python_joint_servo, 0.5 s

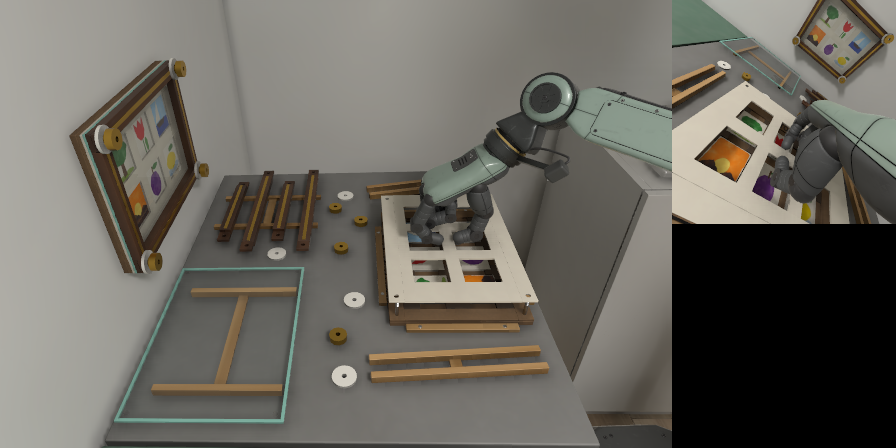R joints 44 -1 97 27 -68 -44, 477 -241 825, 2 2 -100, 100 -6 2, 6, tips 23 38 129, 25 71 131, 8 54 76, -13 52 68. Torso joints 747. Base. Camera 644 369 1306, 1 -81 -58, -100 1 -4
arm.servo_j([0.768, -0.022, 1.696, 0.467, -1.187, -0.772])
arm.gripper.move(0.006)
arm.move_thumb(0.023, 0.038, 0.129)
arm.move_index(0.025, 0.071, 0.131)
arm.move_middle(0.008, 0.054, 0.076)
arm.move_ring(-0.013, 0.052, 0.068)
torso.move(0.747)
base.move(0.000, 0.000, 0.000)

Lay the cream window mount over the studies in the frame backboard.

arm.servo_j([0.770, -0.023, 1.685, 0.470, -1.176, -0.778])
arm.gripper.move(0.000)
arm.move_thumb(0.024, 0.047, 0.125)
arm.move_index(0.026, 0.062, 0.126)
arm.move_middle(0.008, 0.053, 0.077)
arm.move_ring(-0.013, 0.051, 0.068)
